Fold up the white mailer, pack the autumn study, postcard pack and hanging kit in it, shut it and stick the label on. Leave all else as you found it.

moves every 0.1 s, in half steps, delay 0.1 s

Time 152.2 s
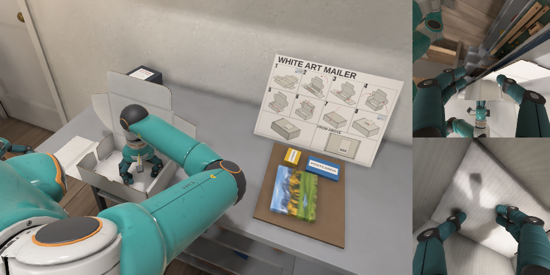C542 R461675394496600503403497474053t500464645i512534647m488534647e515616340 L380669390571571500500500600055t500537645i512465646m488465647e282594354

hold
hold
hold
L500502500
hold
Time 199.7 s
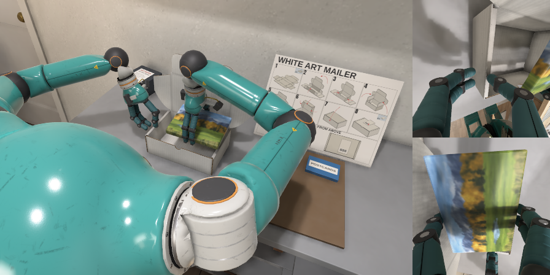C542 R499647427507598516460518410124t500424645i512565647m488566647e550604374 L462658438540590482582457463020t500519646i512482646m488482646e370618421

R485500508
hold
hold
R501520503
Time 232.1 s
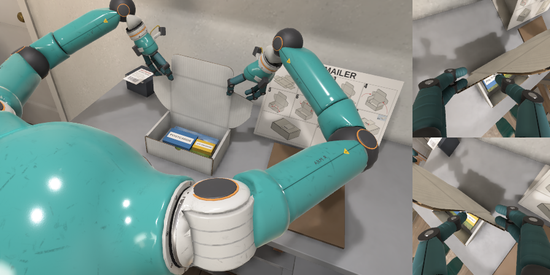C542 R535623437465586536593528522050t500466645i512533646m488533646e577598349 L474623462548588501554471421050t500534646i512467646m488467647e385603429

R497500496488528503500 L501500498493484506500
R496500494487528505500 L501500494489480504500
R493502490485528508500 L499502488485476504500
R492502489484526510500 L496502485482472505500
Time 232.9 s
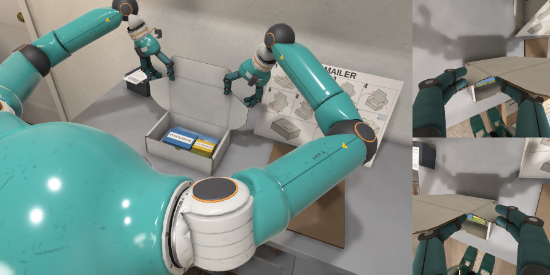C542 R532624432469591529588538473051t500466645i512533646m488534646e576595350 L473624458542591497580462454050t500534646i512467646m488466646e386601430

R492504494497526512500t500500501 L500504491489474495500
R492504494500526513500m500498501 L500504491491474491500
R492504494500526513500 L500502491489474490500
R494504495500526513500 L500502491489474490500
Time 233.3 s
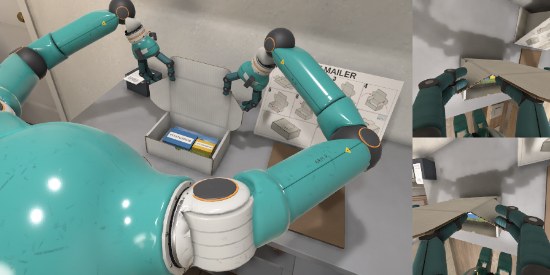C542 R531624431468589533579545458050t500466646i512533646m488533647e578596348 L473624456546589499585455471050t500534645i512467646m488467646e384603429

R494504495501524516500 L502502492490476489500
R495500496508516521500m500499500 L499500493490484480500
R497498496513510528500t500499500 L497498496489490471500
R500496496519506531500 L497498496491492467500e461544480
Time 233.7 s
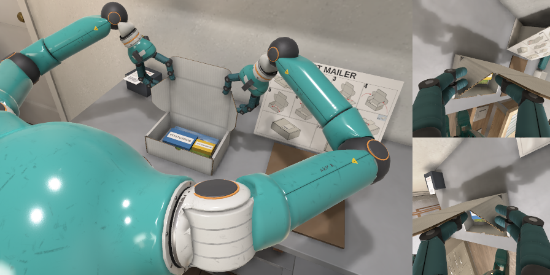C542 R530624430461583541565556449050t500466646i512533646m488533647e580599343 L473624454557582499581443487050t500534646i512467646m488467646e378606427

R500496496521506532500t500499499 L497496496489494466500
R500496496519506531500 L495498496489494466500
R502498496519506531500m500497499 L496498498490494464500m500503500
R501500494519506531500 L496500498490494464500
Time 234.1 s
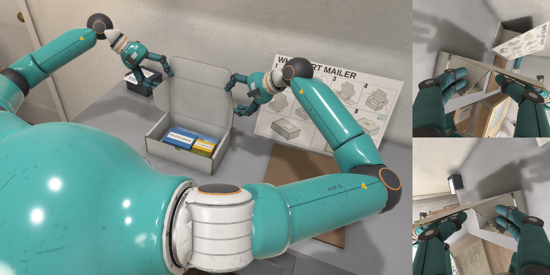C542 R530623429446565554548576456052t500466645i512533646m488535647e584607332 L472623454576565497565424496051t500534646i512467646m488465647e370615422

R501500494517508530500 L497500496489492466500m500504500
R502500496509514528500m500495499 L498500499487486476500m500505500
R502500501500522524500 L499500502483478485500
R502500501496524522500 L499502502479476488500m500506500
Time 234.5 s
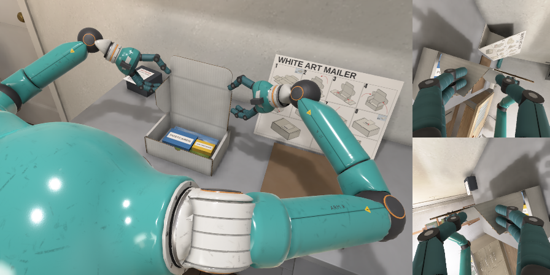C542 R531622429440547565524588459051t500465645i512533646m488534646e586615322 L471623454588547501547412511051t500534646i512467646m488466647e363625415

R502502501493524523500m500495499e506496478 L499502502479476488500
R500504500493524523500m500495500 L499504502478474490500m500505499
R502502501493526523500 L500504500480474491500
R502504501492526523500 L500502500480476491500
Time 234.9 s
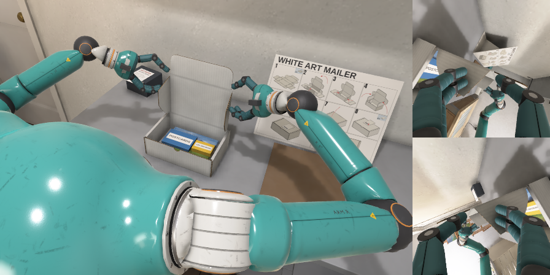C542 R531623429446540574500588452050t500465645i512533646m488532646e587614317 L471623455591541511535412533050t500534646i512467646m488468647e359628411

R500504500491524520500 L502502501479476493500
R498504504485516513500 L505504503479484501500m500502500
R497502507477506507500m500498500 L507504503481492513500m500501500
R497502512472502503500m500499500 L508504506480496519500
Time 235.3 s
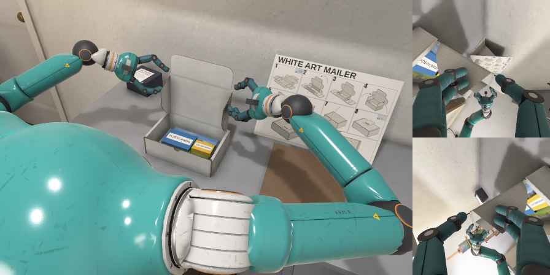C542 R531623429451542576486582445050t500465645i512533646m488531646e587613316 L471624455589542516530418548049t500534646i512467646m488469646e358628411

R496504514471502502500 L510504507479498521500m500499500
R495506511471504502500m500501500 L511506505479498521500
R496506509472502498500 L510504502482498520500m500498500
R493504510483490490500 L512502499494508517500m500497501
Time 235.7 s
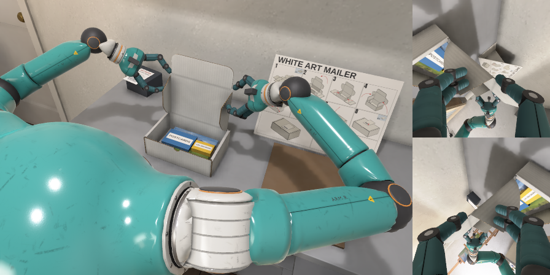C542 R531624431451557566483568429049t500465645i512533646m488530646e586609324 L473625456581557509541432560049t500535646i512467646m488470646e364621417

R491500509492478483500m500502501 L512500497508522517500t500499500
R489500508497474479500m500502501 L513500495513528515500m500497501
R488500508499474479500m500502501 L513500495514526513500
R486500507499472479500 L513500495513526515500
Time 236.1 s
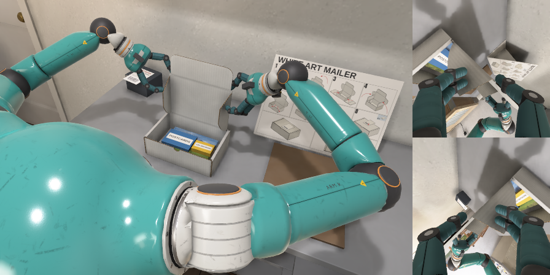C542 R528624433450567555503565424051t500465645i512533646m488533647e584606333 L475625455575567500558435550050t500534646i512467646m488467647e370616422

R489500506499474479500 L513500495513526515500
R494502504500484487500 L509500495509516509500
R497502501 Lm500502500
hold
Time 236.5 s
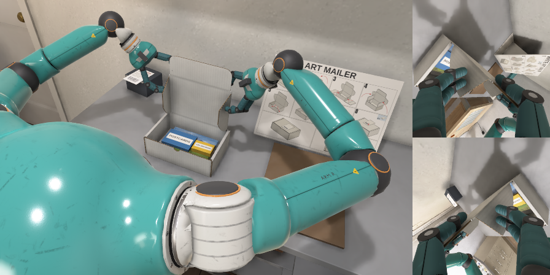C542 R527625433450573547521563425052t500465645i512533646m488535647e582604340 L477625454568573495569438536051t500534646i512467646m488465647e376613425

Rm500498499 Lm500503500
R498502499500498500500m500497499 L501502498501502498500
R492508488502492501500 L497508488502510496500m500504500
R486516478505486503500 L493516477503516495500
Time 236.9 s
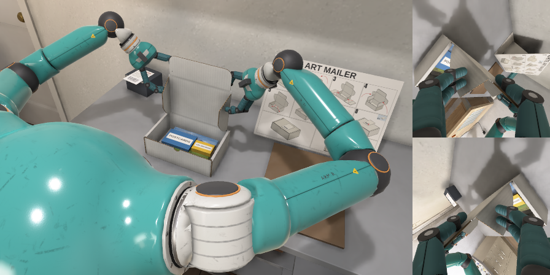C542 R526625433449573546523563426051t500465645i512533646m488535647e582604340 L477625454569573495569437534051t500534646i512467646m488465647e376613425

R484520473505482503500m500497500 L491520472503520495500m500504499
R484522473505482503500 L491520472501522494500
R486520474505482503500 L491520472501520494500
R486520474505480504500m500498500 L490520469501520494500m500501500
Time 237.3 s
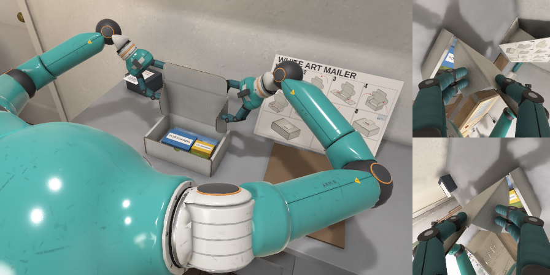C542 R523629427443570542531566432050t500465645i512533646m488533646e583608336 L475629448570570485571433523049t500534646i512467646m488468646e373617423

R486520474508478506500 L491520472502522490500
R487522476512478508500t500501500 L491522476501524487500
R488522479512478508500 L490522478501524487500
R490522480510478507500 L492522479503522488500m500500501
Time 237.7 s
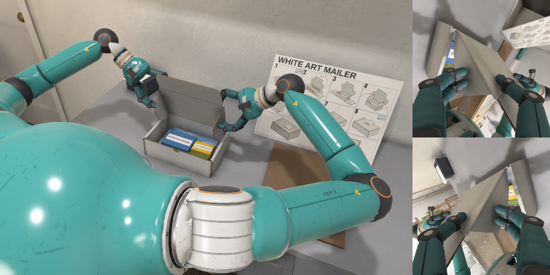C542 R520633421433565537538572443051t500465645i512533646m488532646e583613332 L473633441572565474568428510050t500535646i512467646m488468646e371622421

R493522481505482498500 L491522482505518498500
R497522483499488488500m500499500 L489522486507512508500
R498512490498494490500t500501501 L492512494506506507500
L496506498m500500499
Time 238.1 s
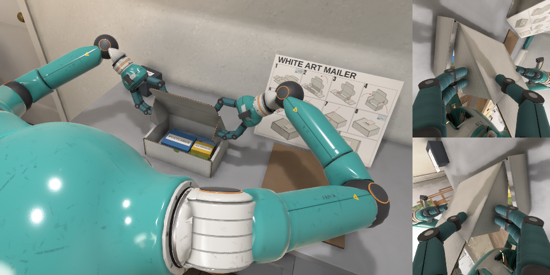C542 R519638417431566530547572449050t500465645i512533646m488532646e583616331 L471638438568566469569428498051t500535646i512467646m488467647e370624419

R500500500 L500502500
hold
Rt500500499i500502500m500501500
R513496501499502502500t500490499i500510500m500510500 Lt500498499m500501500
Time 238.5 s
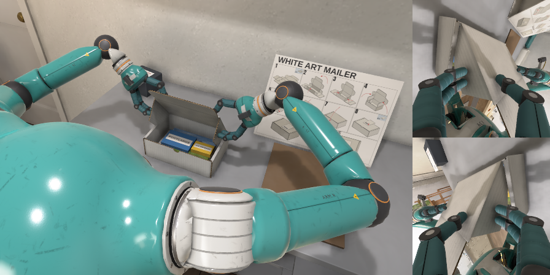C542 R519638417431566530548572450051t500465646i512533646m488533646e583616331 L470638438568566469569428498051t500535646i512467646m488466646e370624419

R530492501497502507500t500482499i500516500m500519500
R529496498495506515500t500484500m500518500
R519506493493510525500t500491500m500510500 Lt500498500
R511510492492512532500t500498500m500502500
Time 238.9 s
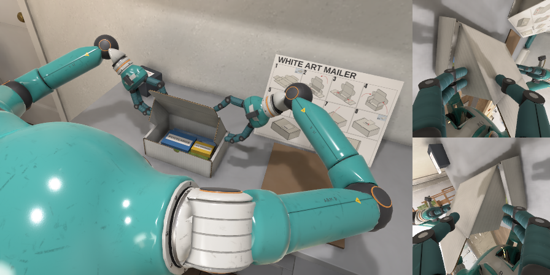C542 R524637416425559531537575445083t500449645i512548647m488550647e583618327 L470638438568566469569428498051t500534645i512467646m488466646e370624419

R507512490491512533500
R505510489492510532500 Lm500502501
R505510489490510531500m500499500
R505512489489512533500
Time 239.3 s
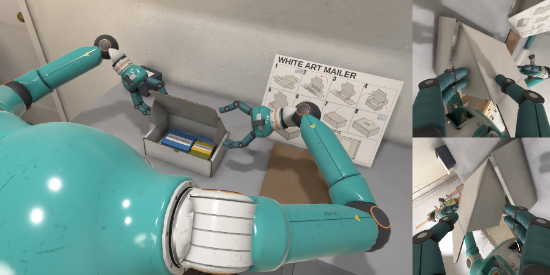C542 R525639414416542534513577437083t500450645i512549646m488550647e582625321 L470638438568566469569428498050t500534645i512467646m488467647e370624419

R505512489491512533500
R505512489492510532500
R504512491490510531500 Lt500498500
R504512491490512531500
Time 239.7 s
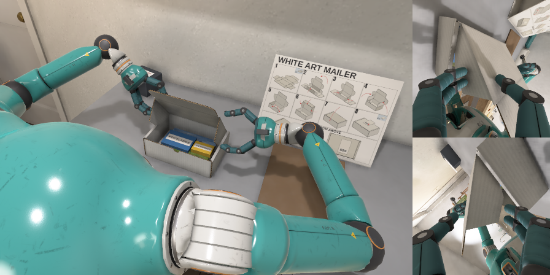C542 R526641412411526538492573432082t500450645i512549646m488550647e581631316 L470638438568566469569428498050t500534645i512467646m488467647e370624419

R503510488492512532500 Lm500501499
R503510488491512533500
R503512488490510531500
R503508493494506522500
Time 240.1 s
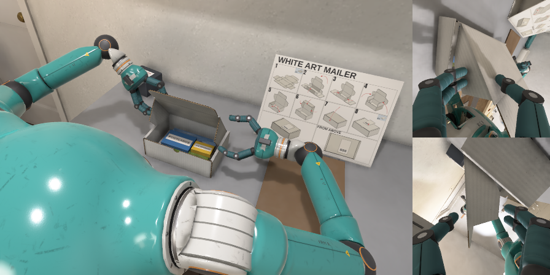C542 R527643410411507545469563429082t500450645i512549646m488550647e577639310 L470638438568566469569428498050t500534645i512467646m488467647e370624419

R501502498498504510500
hold
Lm500502500
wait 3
R498500499
hold
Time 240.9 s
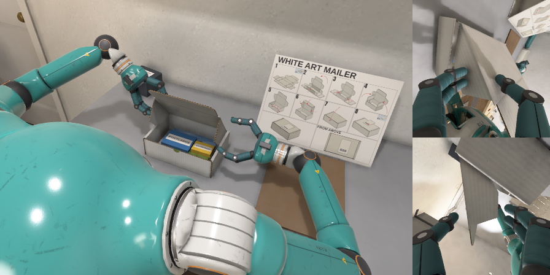C542 R527643410412502547463559429082t500450645i512549646m488550647e575642308 L470638438568566469569428498050t500534646i512467646m488467646e370624419

hold
hold
Re508486502
Re521468503
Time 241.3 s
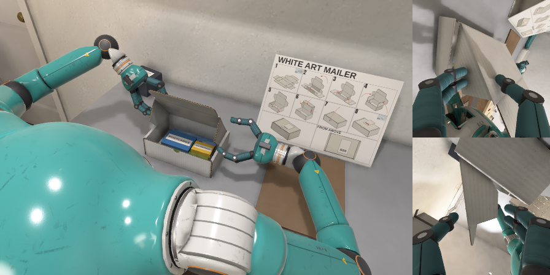C542 R527643409412502547463559429082t500450645i512549646m488550647e575642307 L470638438568566469569428498050t500534646i512467646m488467646e370624419

Re525460503
Re524460505
R501500498e522460506
Re514474504
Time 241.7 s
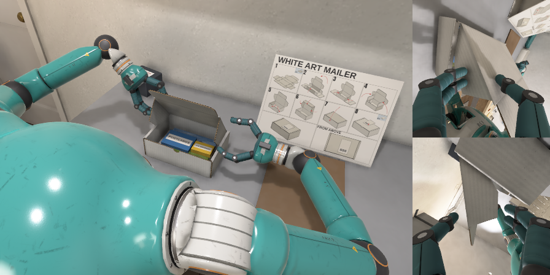C542 R527643410412502547463560429082t500450645i512549646m488550647e580634308 L470638438568566469569428498050t500534646i512467646m488467646e370624419

hold
hold
hold
R486498507500498500500
R471498511500496500500
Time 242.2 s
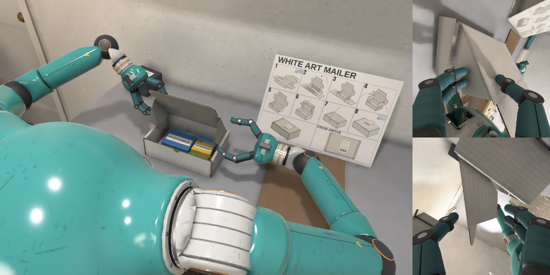C542 R527643410412502547463560429082t500450645i512549646m488550647e582631309 L470638438568566469569428498050t500534646i512467646m488467646e370624419

R467498513
R472500513
R473500510
R475500511 Lm500502501
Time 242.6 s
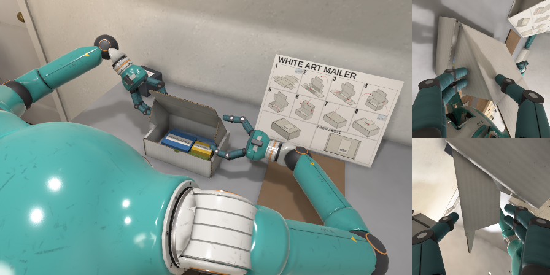C542 R520643412411502546464560428082t500450645i512549646m488550647e580633313 L470638438568566469569428498050t500534646i512467646m488467646e370624419

R486500507
R495500502
Lm500502500
Rt500504500i500495500m500496500
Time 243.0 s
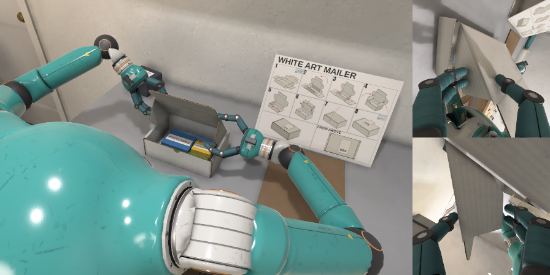C542 R517643414411502546464560428082t500450645i512549646m488550647e580633314 L470638438568566469569428498050t500534646i512467646m488467647e370624419

Rt500512500i500488500m500489500
Ri500488500m500488500
Rt500509500i500488500m500488500 Lm500501499
Rt500494500i500488500m500488500
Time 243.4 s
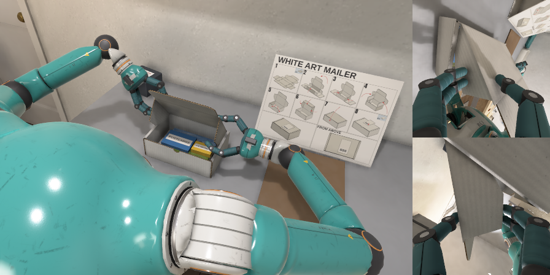C542 R517643414411502546464560428067t500457646i512540646m488542647e580633314 L470638438568566469569428498050t500534646i512467646m488468647e370624419

Rt500500499i500499500m500499500
Rt500507499i500498499m500498499
Rt500518498i500493498m500493498
Rt500522497i500488498m500488498 Lt500499500
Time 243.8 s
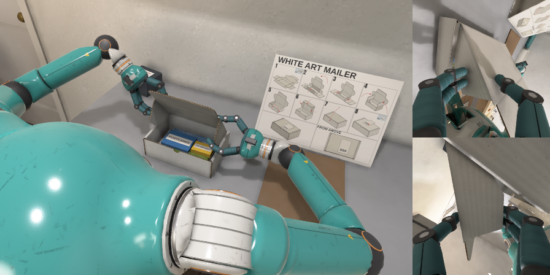C542 R517643413411502546464560428061t500456645i512533646m488535647e580633314 L470638438568566469569428498049t500533646i512467646m488467647e370624419

Lt500501500
Rt500520496i500487498m500489498
Rt500520496
hold
Rm500492499
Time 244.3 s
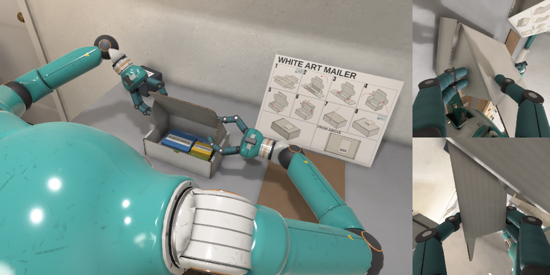C542 R517643414411501546464560428050t500462645i512529645m488529645e580634313 L470638438568566469569428498050t500534645i512467646m488467646e370624419

hold
L502496505t500502500i500498500m500499500
L503478532
L503460554499498502500t500499500i500500501m500501500
L511458547495488506500t500495500i500504500m500504500
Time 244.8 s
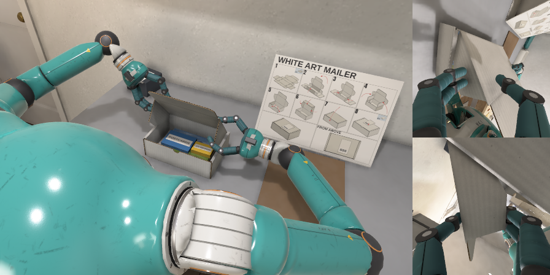C542 R517643414411501546463560429050t500462645i512529645m488529645e580634313 L471635442568566469569428498052t500535645i512466646m488467646e372623420

L519464525490478513500t500498500i500503500m500501500
L522474504486474516500t500496499i500504499m500504499
L520478494485472517500t500501500i500501500m500499500
L522480490485470517500i500499500
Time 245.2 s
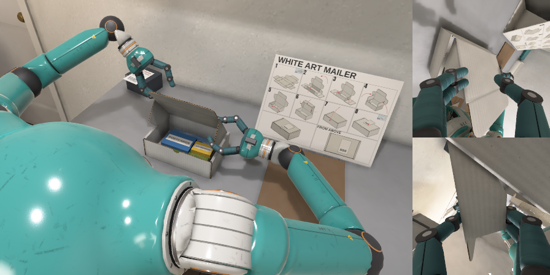C542 R517643414411501546463560429050t500462645i512529645m488529645e580634313 L475627447565571474576437519044t500531645i512469646m488470646e378615425

L522480490486470516500i500499501
L525482489483470517500i500499500
L525482489483470517500
L525480489485470517500
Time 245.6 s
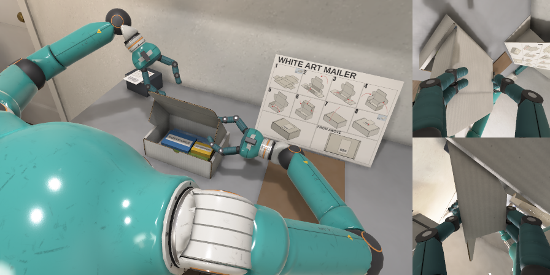C542 R517643414411501546464560429050t500462645i512529645m488529645e580634313 L480624445562575479576449540047t500533645i512468647m488469646e381611427

L523480489485470517500
L523480489485470517500
L524482491483472517500
L524482491483472517500
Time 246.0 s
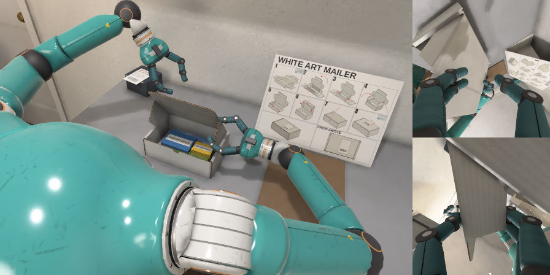C542 R517643414411501546464560429050t500462645i512529645m488529645e580634313 L485619442555582483569467565047t500533645i512468646m488469646e389603430

L525482489485470517500
L525480489485470517500
L526480488483470517500
L528482487483470517500
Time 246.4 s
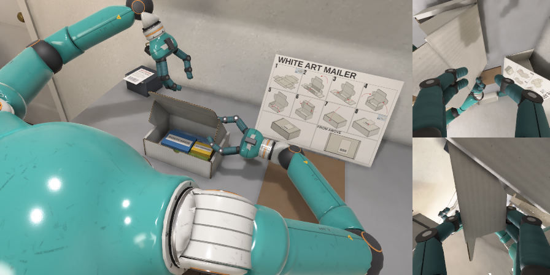C542 R517643414411501546464560429050t500462645i512529645m488529645e580634313 L490616440549586484557482580047t500533645i512468646m488469646e395598431

L534484478486472516500
L547492460489476515500
L558500441490482511500
L565508427e563504492
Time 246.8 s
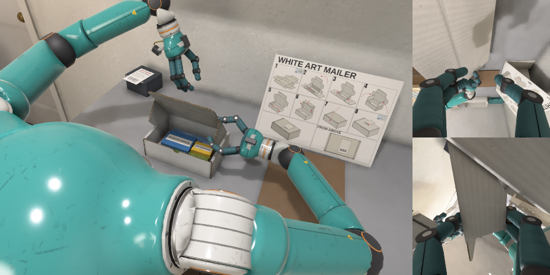C542 R517643414411501546464560429050t500462645i512529645m488529645e580634313 L499613433542589484542497591047t500533645i512468646m488469646e406593431

L563514426499498502500
L539510454
L512502484
hold
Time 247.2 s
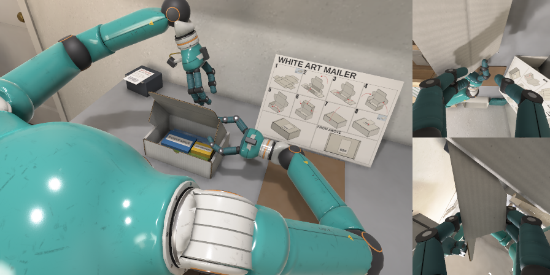C542 R517643414411501546464560429050t500462645i512529645m488529645e580634313 L510615421540590484540499592047t500533645i512468646m488469646e417593430

L499500502
L500502500
L496508489
L492516479501500498500
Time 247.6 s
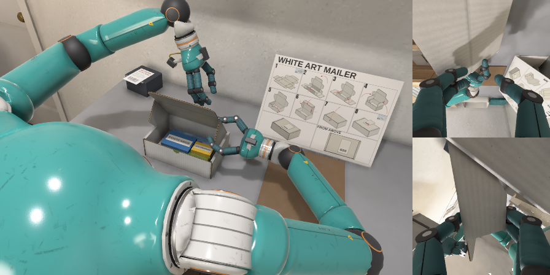C542 R517643414411501546464560428050t500462645i512529645m488529645e580634313 L509616421541590484540499592047t500533645i512468646m488469646e417594430

L490520473
L490520473
L490524473502500501500
L490532478
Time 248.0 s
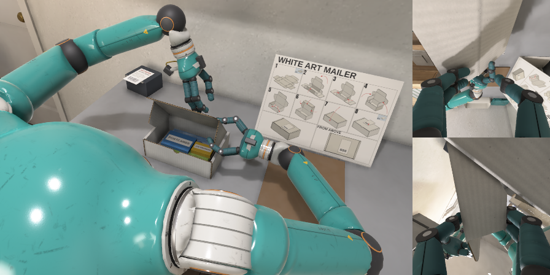C542 R517643413411501546464560429050t500463645i512529645m488530646e580634313 L507619416542590484540498592045t500533645i512473645m488469646e415596430

L492540483i500493502
Rm500489498 L496544489i500491503
L498546495i500489504
L500544500503502499500i500488504
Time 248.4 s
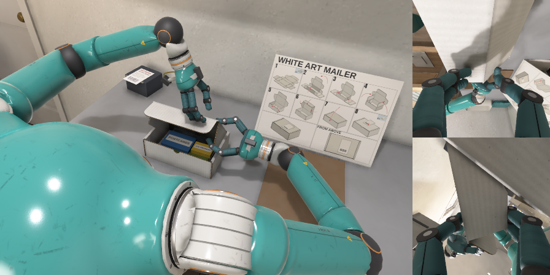C542 R517644413411501546464561429050t500464645i512530646m488531646e579634313 L506626413541590485539498592044t500533645i512475644m488469646e413600430

L502538501511502494500i500487504
L502528505518500491500i500491502
L504524511514500493500
L504526515508500497500i500501500
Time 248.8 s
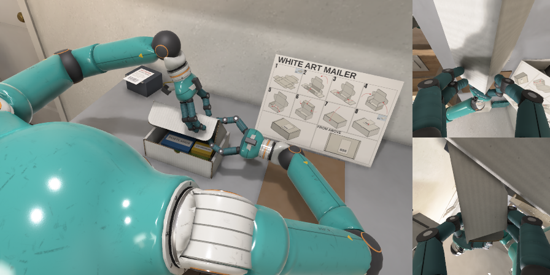C542 R518643414411501546464560429050t500464645i512530646m488531645e580634313 L507632413545589492540489591051t500533645i512461648m488469646e411604430

L504518511i500504500
L502508505i500506499
Li500507499
Li500509499
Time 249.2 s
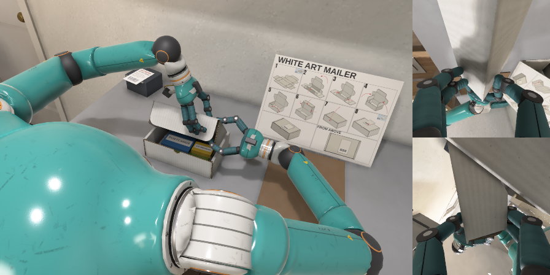C542 R518643414411501546464560429050t500463645i512530646m488530645e580634313 L507635415545589493540487591051t500533645i512461648m488469646e410605430

Lt500498500i500502499m500501500
Lt500494499i500504499m500504500
hold
Rt500511498i500493499m500494500 L500496500499500502500i500506499m500504499
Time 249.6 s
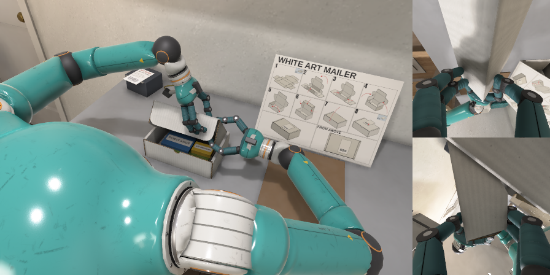C542 R518643414411501546464560429050t500463645i512530646m488530645e580634313 L507635415545589493539487591049t500531645i512461647m488470646e410605430

Rt500502500i500499500m500499500 L497484492494498504500i500507499m500504499
R510502493t500499500i500501500m500501500 L495476487489498504500t500495499
R534502485t500498500i500503500m500502500 L497484492
R552504482495498496500t500498500i500504500m500504500
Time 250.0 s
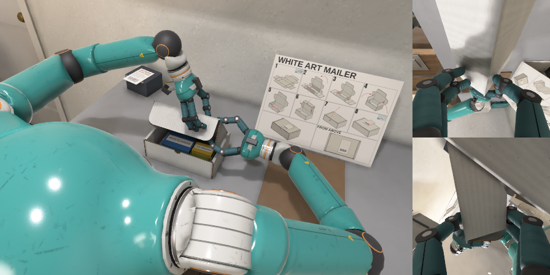C542 R520643412411502546464560428054t500460645i512532646m488532646e580633312 L506631413544589489539492592041t500527645i512465646m488474646e411603430

R556512493492496485500t500495500i500509500m500508500 Lt500499500i500502500
R549518509485496475500t500494500i500510500m500510500 Lt500500501i500501500m500499500
R536522521480496471500t500489500i500515500m500515500 Lt500499500i500502500m500500501
R531522528479494468500t500493500m500512500 Lt500499500i500501500
